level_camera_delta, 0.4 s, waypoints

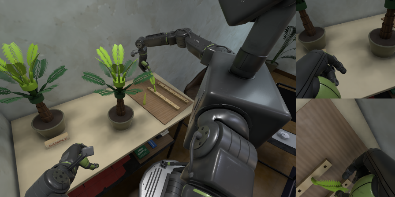R 52 570 959, 65 69 -31, -49 70 53, 12, tips 15 28 124, 15 66 125, 7 44 74, -10 40 66, -21 39 59. L -166 537 255, 38 87 32, 63 1 -78, 40, tips 15 -9 124, 15 -85 125, 7 -43 74, -10 -40 66, -21 -39 59. Base. Camera 745, 6 66 75, 100 -9 0

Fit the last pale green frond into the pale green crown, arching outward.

R514513494500500500501t500500500i500500500m500500500r500500500l500500500 L500500500499501500501t500501500i500500500m500500500r500500500l500500500 B500500501
